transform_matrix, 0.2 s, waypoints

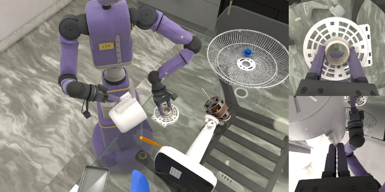R 339 -17 243, 4 87 -50, -84 -24 -48, 2. L 300 210 49, 44 22 -87, 43 -90 -1, 39. Camera 1139 -38 1259, -61 11 -78, 18 98 -1
right matrix: 0.535 -0.844 0.040 0.339 -0.439 -0.237 0.866 -0.017 -0.721 -0.481 -0.498 0.243; gripper: 0.002
left matrix: 0.784 0.434 0.444 0.300 0.373 -0.901 0.223 0.210 0.496 -0.009 -0.868 0.049; gripper: 0.039

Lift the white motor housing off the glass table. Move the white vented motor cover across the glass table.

right matrix: 0.414 -0.909 0.045 0.344 -0.430 -0.152 0.890 -0.024 -0.802 -0.388 -0.454 0.248; gripper: 0.000
left matrix: 0.742 0.518 0.426 0.315 0.444 -0.855 0.267 0.201 0.503 -0.009 -0.864 0.046; gripper: 0.029
